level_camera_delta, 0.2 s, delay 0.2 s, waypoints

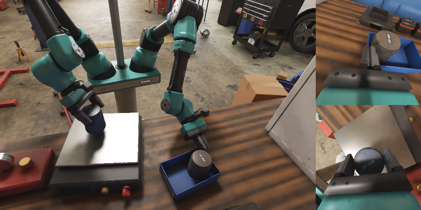R -223 431 437, 54 83 -16, -28 0 -96, 74. L 191 540 373, 41 30 -86, -90 0 -43, 2. Camera 1431, 2 66 75, 100 -3 0

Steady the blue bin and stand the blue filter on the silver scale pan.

R481525509500500500484 L500502500500501501498
